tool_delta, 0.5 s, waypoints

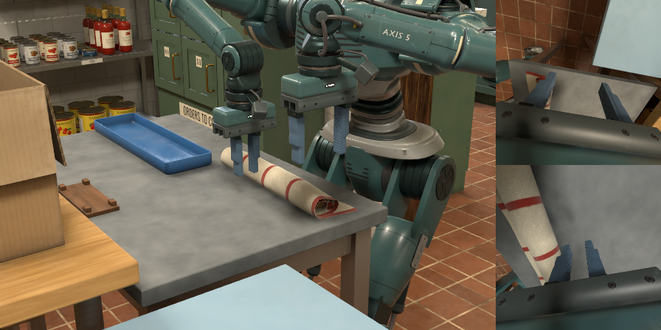R -14 458 1230, 0 100 0, -84 0 -54, 23. L 102 349 1004, 1 100 0, -85 0 -53, 69. Base. Camera 517, -1 35 94, 100 2 0

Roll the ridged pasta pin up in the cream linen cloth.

R500462523 L500500500500500500500
